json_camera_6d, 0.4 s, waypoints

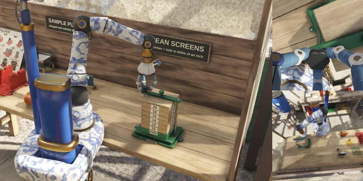R 47 -17 1715, -5 88 48, 21 48 -85, 29, tips 0 -22 145, 19 11 146, -20 12 145. Base. Camera 1859, 3 -88 -47
{"arm": {"position": [0.047, -0.017, 1.715], "rotation": [0.976, -0.061, 0.207, 0.211, 0.479, -0.852], "gripper": 0.029, "thumb": [0.000, -0.022, 0.145], "index": [0.019, 0.011, 0.146], "middle": [-0.020, 0.012, 0.145]}, "base": [0.000, 0.000, 0.000]}

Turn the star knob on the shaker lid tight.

{"arm": {"position": [0.048, -0.015, 1.715], "rotation": [0.777, 0.335, -0.533, -0.627, 0.354, -0.694], "gripper": 0.014, "thumb": [0.000, 0.001, 0.133], "index": [-0.012, -0.006, 0.125], "middle": [0.011, -0.006, 0.125]}, "base": [0.000, 0.000, 0.000]}
